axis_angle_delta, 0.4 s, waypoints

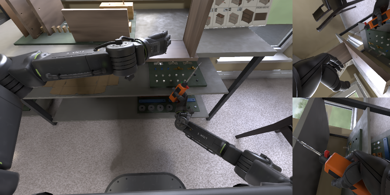R 586 -190 548, 76 47 45, 62 -72 -32, 25, tips 13 11 105, 17 55 106, 4 43 100, -11 41 96, -24 48 90. L 561 -51 827, 98 0 -21, 0 100 0, 40, tips 13 -14 104, 18 -66 106, 3 -66 105, -10 -66 102, -23 -68 92. Base. Head -2 52. Camera 128 -3 1060, 61 -2 -79, -4 -100 0

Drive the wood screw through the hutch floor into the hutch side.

right position: 2.9 -0.5 -2.4; rotation: -0.94 -0.35 -0.02 18.3; gripper: 1.0; thumb: -0.3 2.3 -0.2; index: 0.0 -1.6 -0.4; middle: 0.0 -1.1 -0.7; ring: 0.2 -0.8 -0.5; little: 0.4 -0.7 -0.2
left position: 0.0 0.0 0.0; rotation: -0.89 0.15 0.44 0.3; gripper: 4.0; thumb: 0.0 0.0 0.0; index: 0.0 0.0 -0.1; middle: 0.0 0.0 0.0; ring: 0.0 0.0 0.0; little: 0.0 0.0 0.0
base: 0.0 0.0 0.0
head: -0.1 0.0
